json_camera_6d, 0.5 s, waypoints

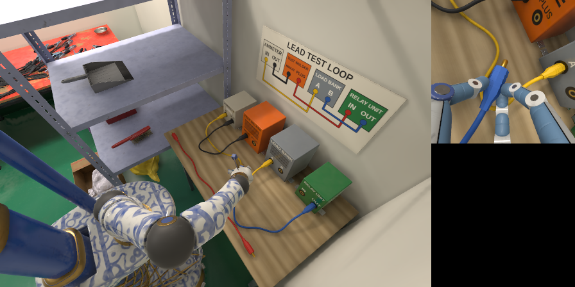R 130 136 923, 21 -3 98, 96 19 -20, 10, tips 0 -30 145, 4 1 147, -5 1 147. Base. Camera 1708, -5 -61 -79
{"arm": {"position": [0.130, 0.136, 0.923], "rotation": [0.182, -0.981, -0.068, 0.961, 0.192, -0.202], "gripper": 0.010, "thumb": [0.000, -0.030, 0.145], "index": [0.004, 0.001, 0.147], "middle": [-0.005, 0.001, 0.147]}, "base": [0.000, 0.000, 0.000]}

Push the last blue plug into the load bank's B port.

{"arm": {"position": [0.186, 0.159, 0.906], "rotation": [0.429, -0.892, -0.143, 0.804, 0.449, -0.389], "gripper": 0.041, "thumb": [0.000, 0.003, 0.127], "index": [-0.035, -0.021, 0.100], "middle": [0.035, -0.021, 0.101]}, "base": [0.000, 0.000, 0.001]}
